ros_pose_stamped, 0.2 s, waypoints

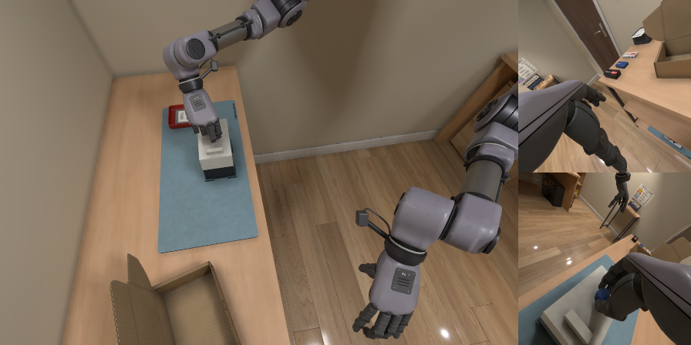R 475 -393 151, -1 -1 -100, 41 91 -1, 17, tips 14 31 124, 22 64 125, 5 63 125, -12 41 58, -27 38 53. L 599 164 162, 10 -4 -99, -90 -43 -7, 96, tips 15 12 123, 26 -105 124, 5 -106 125, -16 -106 122, -40 -102 103. Base. Camera 782 39 749, -41 -33 -85, -63 77 0
right_pose: {position: {x: 0.4751, y: -0.3933, z: 0.1507}, orientation: {x: -0.209, y: -0.978, z: 0.006, w: 0.002}}
right_gripper: {position: 0.0171}
right_thumb: {thumb_x: 0.0144, thumb_y: 0.0315, thumb_z: 0.1239}
right_index: {index_x: 0.0220, index_y: 0.0640, index_z: 0.1249}
right_middle: {middle_x: 0.0050, middle_y: 0.0633, middle_z: 0.1252}
right_ring: {ring_x: -0.0116, ring_y: 0.0409, ring_z: 0.0577}
right_little: {little_x: -0.0273, little_y: 0.0385, little_z: 0.0531}
left_pose: {position: {x: 0.5988, y: 0.1640, z: 0.1620}, orientation: {x: -0.845, y: 0.532, z: -0.051, w: 0.010}}
left_gripper: {position: 0.0960}
left_thumb: {thumb_x: 0.0150, thumb_y: 0.0120, thumb_z: 0.1231}
left_index: {index_x: 0.0259, index_y: -0.1054, index_z: 0.1244}
left_middle: {middle_x: 0.0050, middle_y: -0.1062, middle_z: 0.1253}
left_ring: {ring_x: -0.0161, ring_y: -0.1064, ring_z: 0.1217}
left_little: {little_x: -0.0397, little_y: -0.1020, little_z: 0.1032}
base: {forward: 0.0000, left: 0.0000, turn_left: 0.000}

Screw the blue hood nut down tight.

right_pose: {position: {x: 0.4755, y: -0.3924, z: 0.1507}, orientation: {x: -0.463, y: -0.886, z: 0.005, w: 0.000}}
right_gripper: {position: 0.0021}
right_thumb: {thumb_x: 0.0168, thumb_y: 0.0502, thumb_z: 0.1174}
right_index: {index_x: 0.0211, index_y: 0.0552, index_z: 0.1225}
right_middle: {middle_x: 0.0050, middle_y: 0.0536, middle_z: 0.1215}
right_ring: {ring_x: -0.0116, ring_y: 0.0419, ring_z: 0.0557}
right_little: {little_x: -0.0273, little_y: 0.0395, little_z: 0.0511}
left_pose: {position: {x: 0.5992, y: 0.1641, z: 0.1622}, orientation: {x: -0.845, y: 0.532, z: -0.051, w: 0.011}}
base: {forward: 0.0001, left: -0.0001, turn_left: 0.000}
